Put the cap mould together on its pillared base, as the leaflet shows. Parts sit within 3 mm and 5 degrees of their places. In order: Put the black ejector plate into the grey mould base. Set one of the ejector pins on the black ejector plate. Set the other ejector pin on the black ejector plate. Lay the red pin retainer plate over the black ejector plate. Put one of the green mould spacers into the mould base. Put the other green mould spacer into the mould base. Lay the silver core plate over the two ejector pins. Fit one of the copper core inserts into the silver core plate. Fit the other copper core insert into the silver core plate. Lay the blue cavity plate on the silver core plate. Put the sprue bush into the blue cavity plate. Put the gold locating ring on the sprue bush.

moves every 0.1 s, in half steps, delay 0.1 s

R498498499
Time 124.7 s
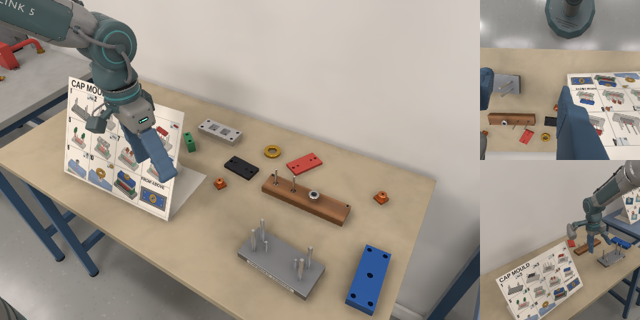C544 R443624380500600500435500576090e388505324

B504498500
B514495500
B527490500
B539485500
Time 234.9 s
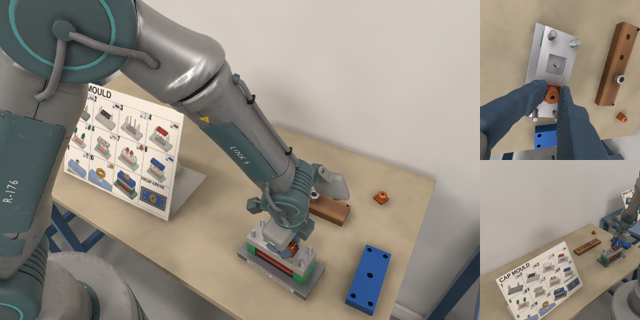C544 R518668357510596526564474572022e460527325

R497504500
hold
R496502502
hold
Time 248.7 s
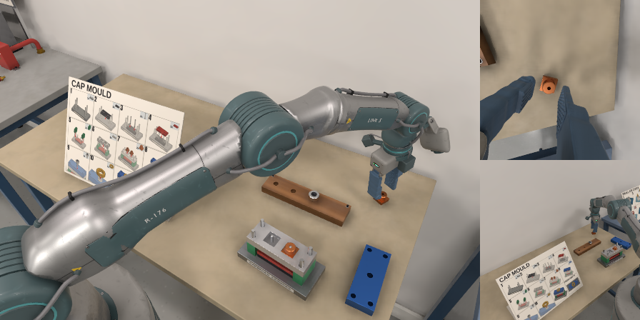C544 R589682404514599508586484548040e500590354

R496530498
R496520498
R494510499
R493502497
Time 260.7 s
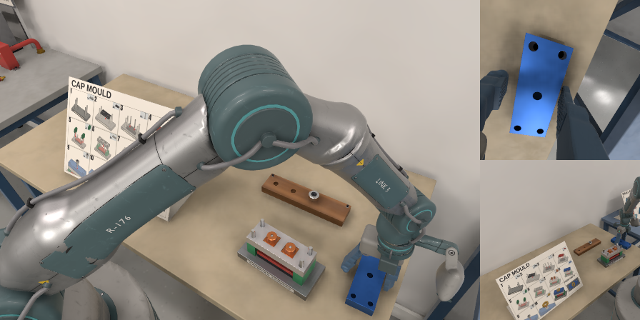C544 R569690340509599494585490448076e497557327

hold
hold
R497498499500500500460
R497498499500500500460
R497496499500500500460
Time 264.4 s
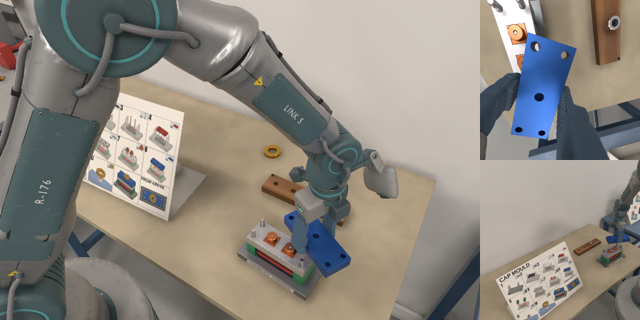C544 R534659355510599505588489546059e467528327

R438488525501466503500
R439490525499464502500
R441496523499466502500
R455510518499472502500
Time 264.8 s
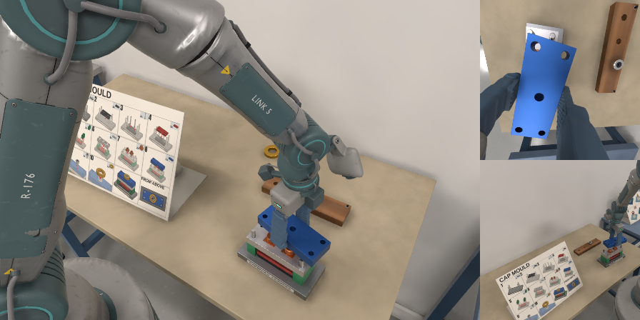C544 R522658361508599507572489568059e460524328

R471520511501478501500
R484512504501488501500
hold
R496494498
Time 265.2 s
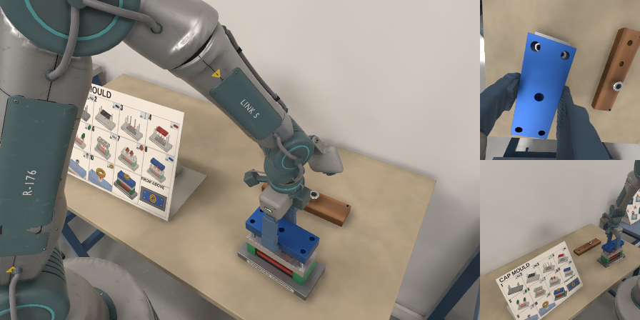C544 R517662363507599509563489577059e459524329

R497494500499500501500
hold
hold
hold
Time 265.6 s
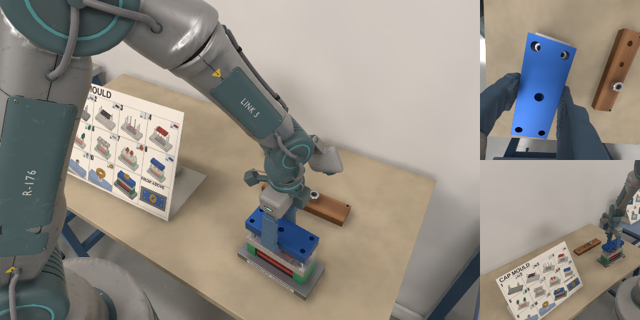C544 R517662363506599509563489577059e459524329

hold
R499496499
R499500499
R499502499
R496500498
R496500498
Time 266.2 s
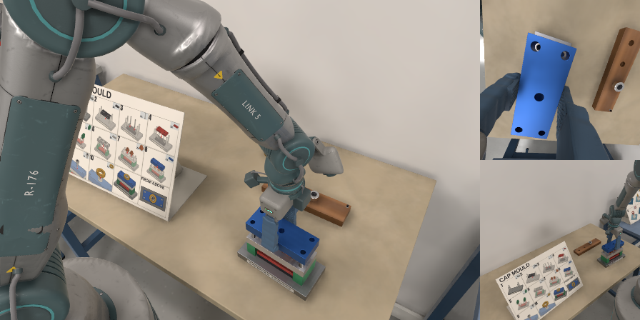C544 R517663363506599509563489577059e460524330

R497500500
R499502499
R499502499
R497502500
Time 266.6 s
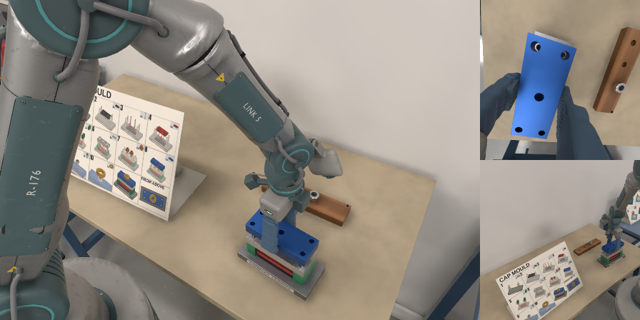C544 R517664363506599508563489577059e460525330

R497500500
R496500498
R497502497
R499502499
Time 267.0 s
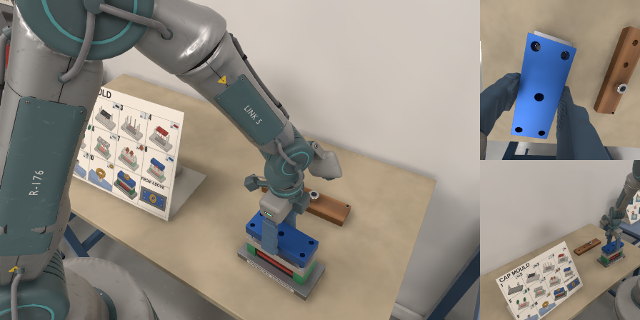C544 R517666363507599509563489577059e461525331

R497502500
R497502500
R496504498
R497504497
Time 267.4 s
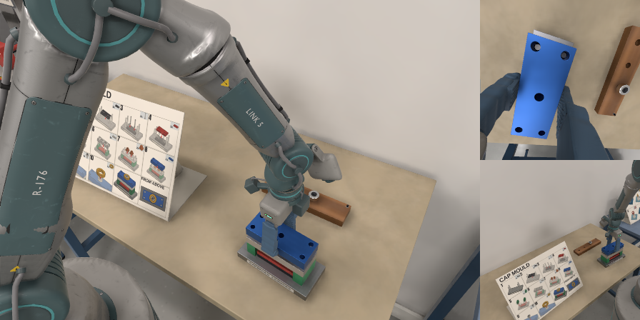C544 R517667363506599508563489577059e462526331

R497502497
R496502498
R496504498
hold
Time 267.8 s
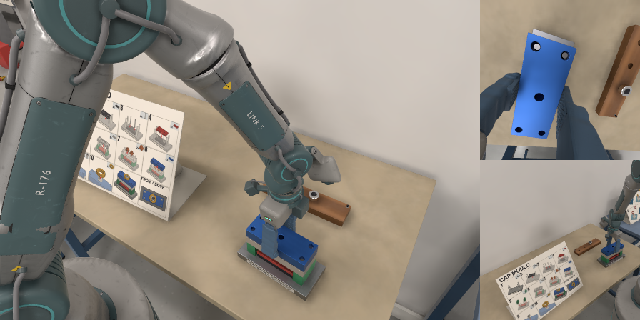C544 R517669363507599509563489577059e463527332

hold
hold
R496500498500500500513
hold
hold
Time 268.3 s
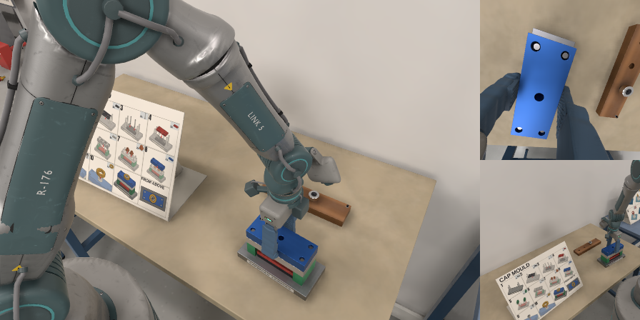C544 R517670363507599508562490577059e464527332

hold
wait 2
R499498499
R500498500
R499486501
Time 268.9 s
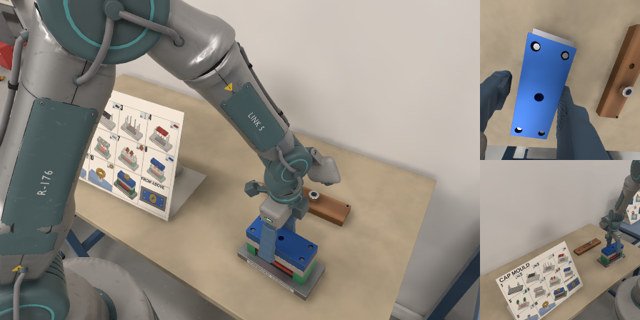C544 R517670363507599508562490577072e464527332

R499466501
R503444506
R508428515
R519444536
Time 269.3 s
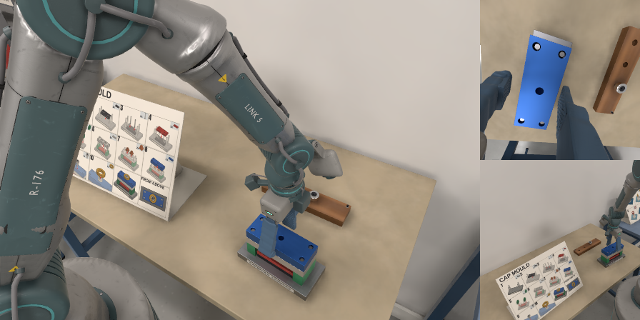C544 R517663364507599508562489577072e460525330

R538482566501500499500
R549518585
R551530586501500499500
R548530583503500497472
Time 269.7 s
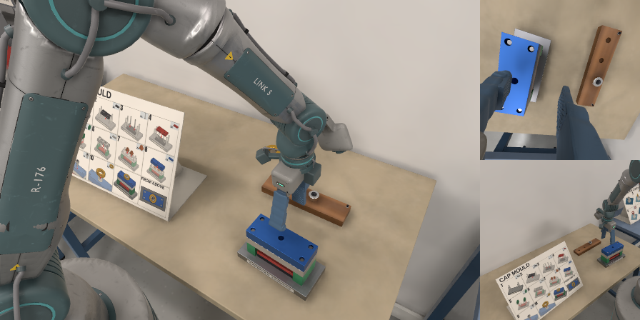C544 R525658377507599508563489577072e462527335

R547530582
R547534582503500497500
R546540580503500497500
R535542562
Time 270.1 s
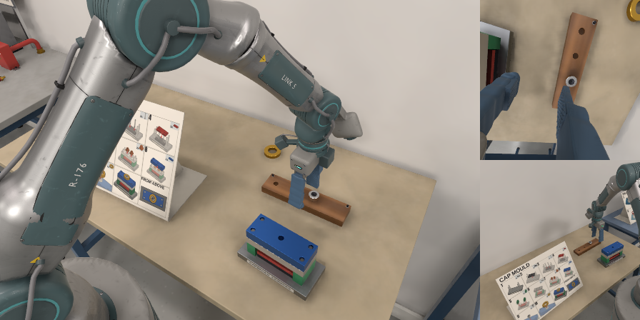C544 R536665395508599509563488577050e472539347

R522540536503500497500
R509528516
hold
hold
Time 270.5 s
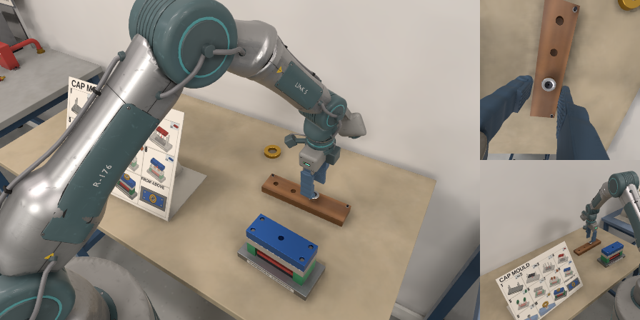C544 R541674405508599510563487577044e477548354

hold
R499500499
hold
R499500499
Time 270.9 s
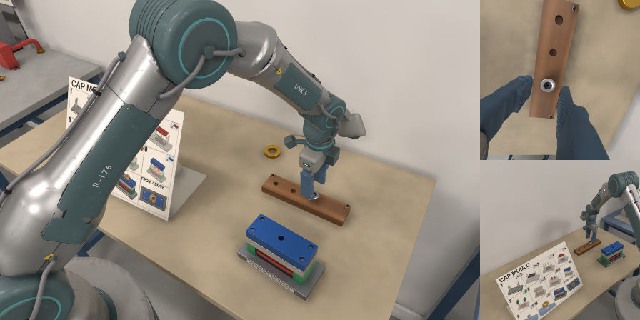C544 R541674405509599510562486577044e477548354

R500500497
hold
hold
hold
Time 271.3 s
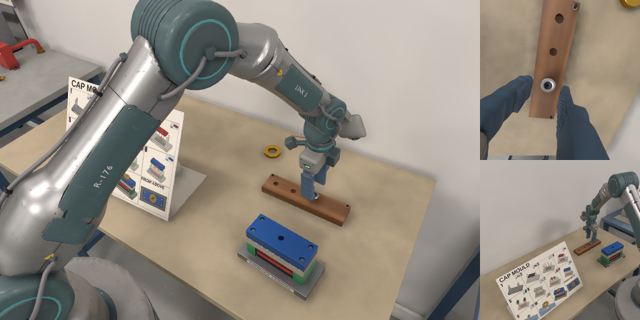C544 R542675404509599510562486577044e478549354

R494506500
R492518500
R492528500
R496530501501500499500
R497524500
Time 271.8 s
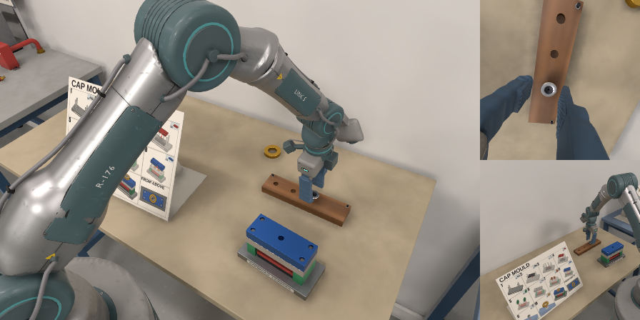C544 R541679405509599510562486577044e479551355

R499516499
R497508497
R496504496
R496500496
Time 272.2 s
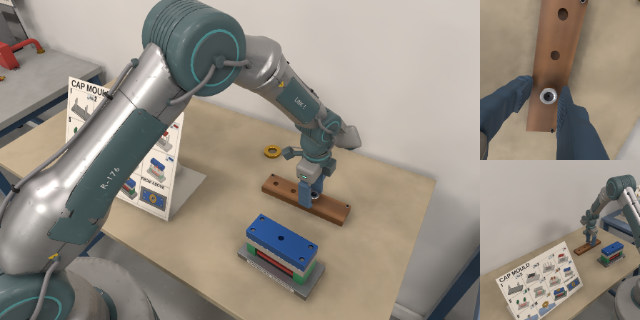C544 R540683405509599511562486577044e480553356

hold
hold
R499496499500500500460
R499496499500500500460
R499498499500500500460
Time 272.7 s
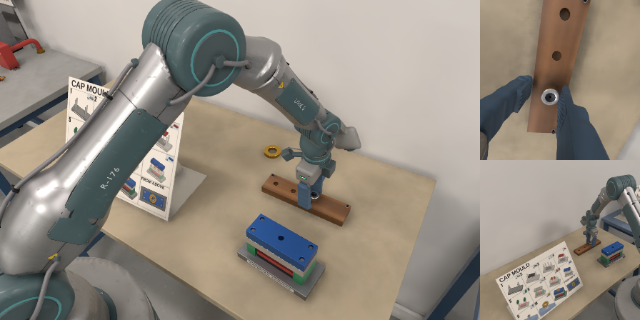C544 R540684404509599511562486577044e480553356

R499498499500500500460
hold
hold
hold
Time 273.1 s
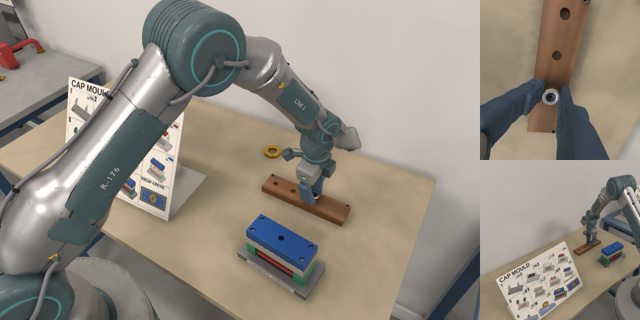C544 R540684404509599511562486577026e480553356

hold
hold
hold
R497496500
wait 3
R499488499
R499476499
R497458497
R492444491
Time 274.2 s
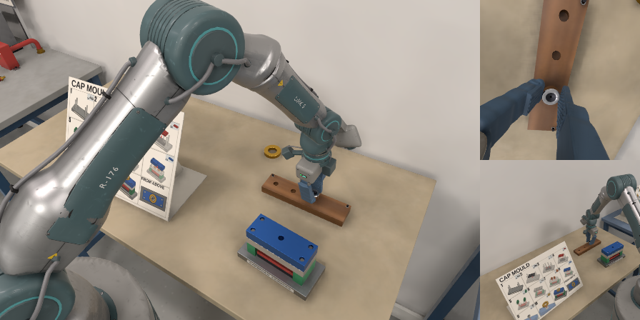C544 R540681404509599511562486577026e479551355

R478438468
R466438444
R457446428
R454454422
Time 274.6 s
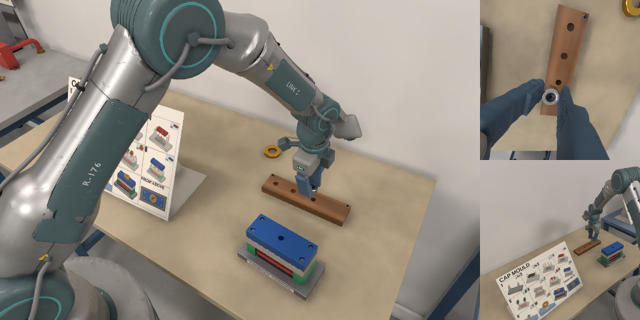C544 R536669398510599511562485577026e473541348

R452458421
R452458421
R452458421
R451460422
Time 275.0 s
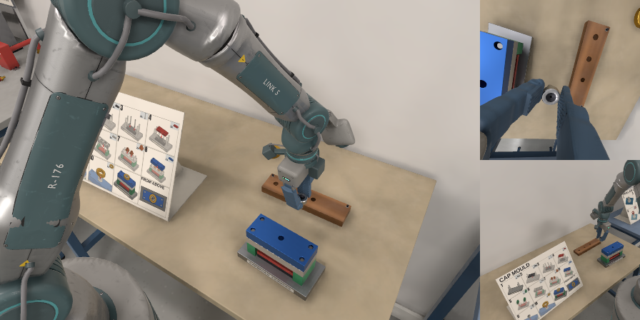C544 R526660381510599512562485577026e463528337

R451466422
R455474427
R467492445
R480510467
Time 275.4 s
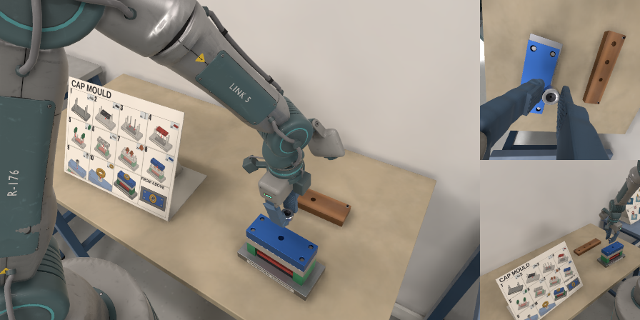C544 R516653364510599512562485577026e452520326

R490514487
R496504496
hold
hold
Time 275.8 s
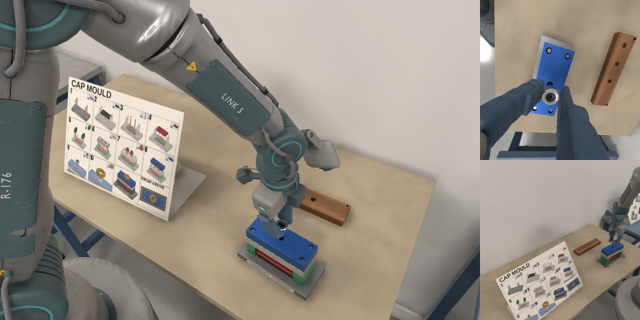C544 R514655360509599511562486577026e452519325

hold
R499502501
R499508501
R497508500
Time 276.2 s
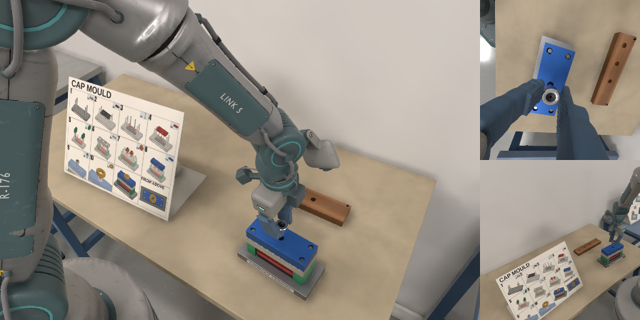C544 R514655360509599511562486577026e452519325

R497508500
R499506499
R499506499
R497504500
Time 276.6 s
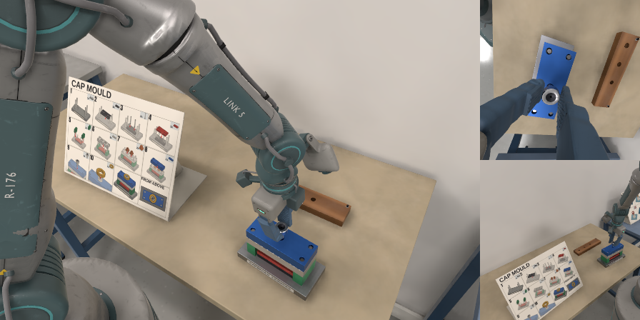C544 R514658360509599511562486577026e454520326

R497504500
R497506500
R497508497
R499508499
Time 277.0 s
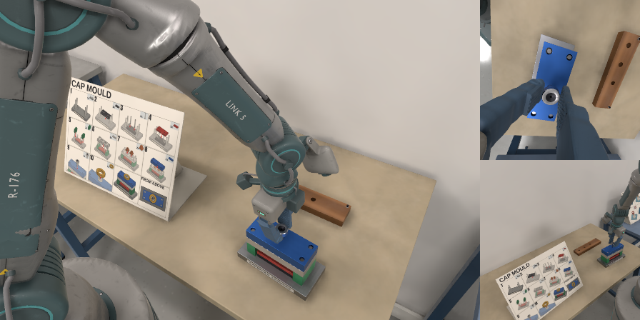C544 R514659360509599511562486577026e455521326

R497508500
R497508500
R499508499
R499508499
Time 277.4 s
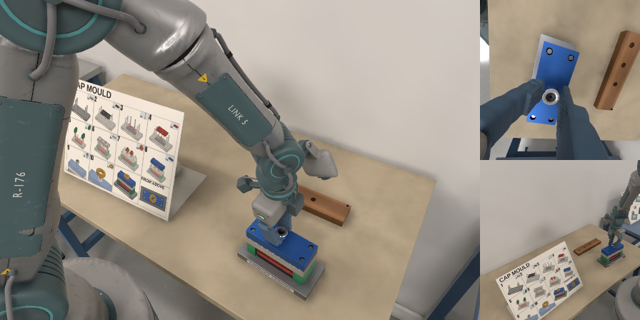C544 R514662360509599511562486577026e457522327

R497508500
R497506500
R497504500
R499502499
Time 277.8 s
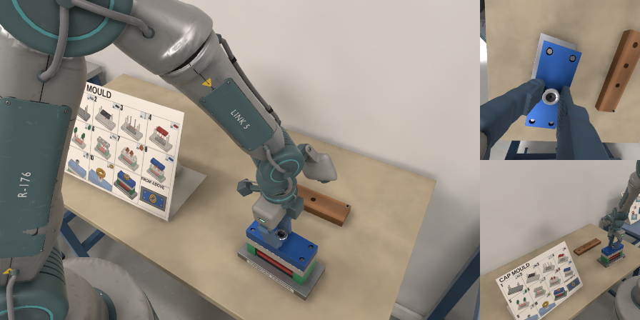C544 R514664360509599511562486577026e458523328

hold
hold
hold
R497498500500500500513
hold
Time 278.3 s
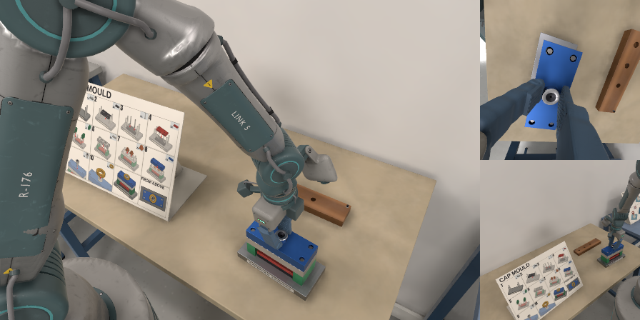C544 R514665360509599511562486577026e459523328

hold
hold
hold
R500498500
R500484500
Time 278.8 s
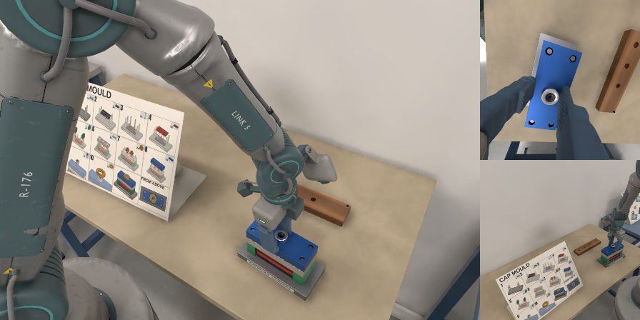C544 R514665360509599511562486577039e459523328

R500462503
R499456525500504500500
R502472564500512500500
R507494596499516501531
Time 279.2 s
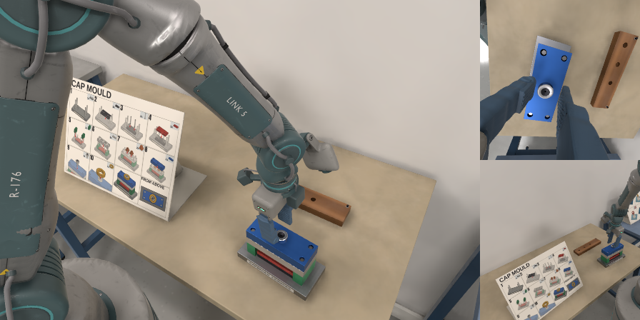C544 R514658364509599511564486575039e455521327

R508512609499516501500
R508520609500516500500
R506522606500516500500
R506522606503516500500
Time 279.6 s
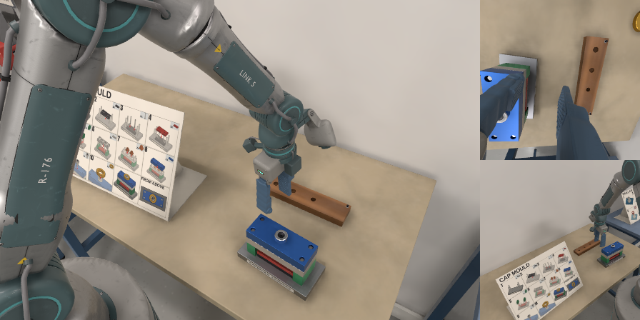C544 R517661388509599508573488567068e458527340

R506522606503516500500
R507522606502514501500
R507522607500514500500
R507524607500516500500
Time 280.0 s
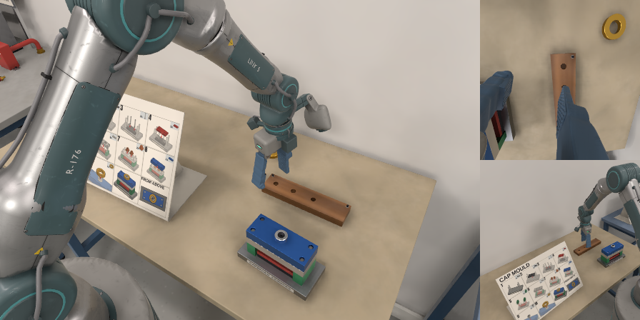C544 R518666411509599506581489558070e462537354

R505522606503516499500
R507522605503516499500
R508522606502516501500
R509526605502516501500
